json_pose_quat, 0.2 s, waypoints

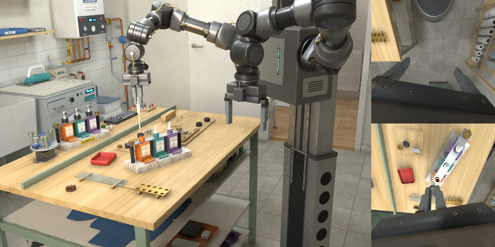R 537 -341 283, 0 0 -100, -83 55 0, 11. L 420 292 335, 0 0 -100, -39 92 0, 110. Base. Camera 1083 1260 709, -41 -86 -30, -90 44 -3
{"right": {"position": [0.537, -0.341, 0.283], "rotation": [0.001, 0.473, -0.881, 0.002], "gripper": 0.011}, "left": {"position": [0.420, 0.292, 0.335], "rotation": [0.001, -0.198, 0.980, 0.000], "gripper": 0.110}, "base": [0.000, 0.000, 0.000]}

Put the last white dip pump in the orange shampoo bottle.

{"right": {"position": [0.543, -0.312, 0.274], "rotation": [-0.001, 0.469, -0.883, -0.003], "gripper": 0.008}, "left": {"position": [0.420, 0.291, 0.335]}}
